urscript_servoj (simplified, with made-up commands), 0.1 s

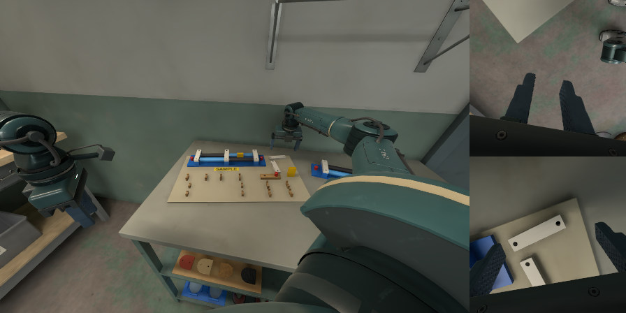R joints 78 76 -80 57 -98 75 29, 454 -679 880, 17 -17 -97, -73 -68 0, 106. L joints 120 15 -120 86 -59 73 139, 486 58 971, 0 1 -100, -99 16 0, 30. Torso joints 341. Base. Head -40 34. Camera 97 -57 1287, 63 -53 -56, -65 -76 0
right: servoj([1.3568, 1.3242, -1.3936, 0.9902, -1.7088, 1.3017, 0.4996])
right: rq_move(9)
left: servoj([2.0860, 0.2668, -2.0967, 1.5045, -1.0315, 1.2802, 2.4322])
left: rq_move(185)
set_torso([0.341])
set_base([0.000, 0.000, 0.0000])
set_head([-0.7013, 0.5996])

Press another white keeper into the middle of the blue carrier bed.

right: servoj([1.3941, 1.2727, -1.4289, 0.9193, -1.6581, 1.2851, 0.2802])
left: servoj([2.0874, 0.2673, -2.0960, 1.5053, -1.0306, 1.2814, 2.4324])
set_torso([0.340])
set_base([0.000, 0.000, -0.0001])
set_head([-0.6999, 0.6000])
